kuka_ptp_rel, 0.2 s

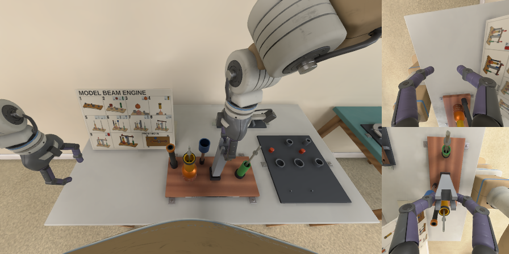R joints 130 7 -113 117 -57 28 20, 304 -97 1031, -1 0 -100, -100 0 1, 31, tips 0 -23 146, 0 25 146. L joints 123 65 -125 136 -77 6 -27, 268 374 952, 0 0 -100, 100 -8 0, 47, tips 0 32 146, 0 -31 147. Torso joints 523. Base. Head 0 52. Camera 95 2 1386, 62 0 -79, 0 -100 0

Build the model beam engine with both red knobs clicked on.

R: PTP_REL {A1 -0.55, A2 -0.37, A3 -0.30, A4 -0.42, A5 0.09, A6 -0.48, A7 -0.17}
R: GRIP(16.2)
